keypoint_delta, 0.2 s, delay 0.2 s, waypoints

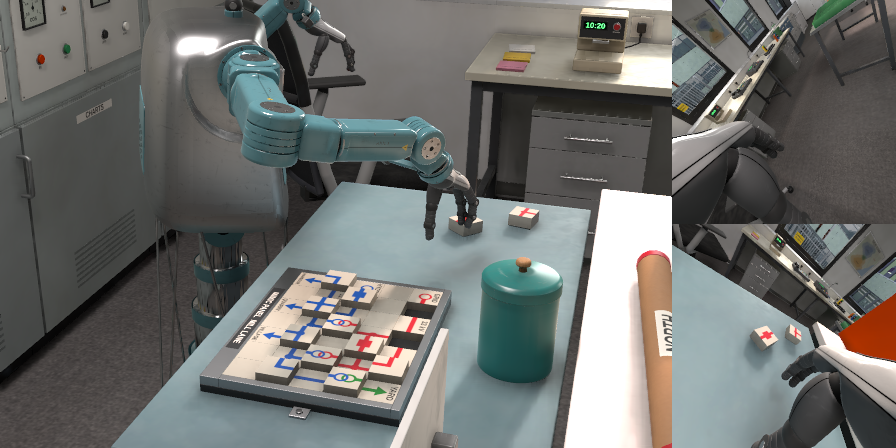R 216 709 1674, 0 100 -1, 73 0 68, 82, tips 15 -2 124, 21 95 125, 4 95 125. L -7 608 2482, 0 100 0, -88 0 -47, 96, tips 15 12 123, 21 -106 124, 4 -106 125. Base. Camera 789, 0 39 92, 100 -1 0

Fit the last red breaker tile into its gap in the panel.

R539500599490501509514499495t500499500i500500500m500500500 L500501500 B500500500
